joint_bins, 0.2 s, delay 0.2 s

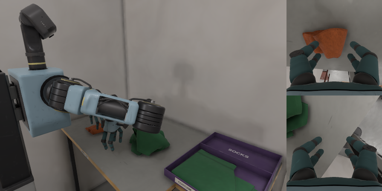R joints 69 54 -92 140 -113 87 62, 289 -139 116, 0 0 -100, -91 -42 0, 59, tips 19 -38 131, 19 37 131, -19 37 131, -19 -37 131. L joints 50 57 -72 117 60 -89 145, 392 229 66, 1 10 -99, -6 -99 -10, 75, tips 18 46 131, 19 -45 131, -19 -45 131, -19 45 131. Torso joints 744. Base. Camera -105 -785 574, 66 70 -27, 72 -69 -3

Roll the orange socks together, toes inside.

128 128 128 128 128 128 128 135 128 128 128 128 128 128 128 128 128 128 128 128 129 122 124 127 121 123 128 141 128 126 128 128 130 128 128 130 128 128 126 128 128 128 128 128
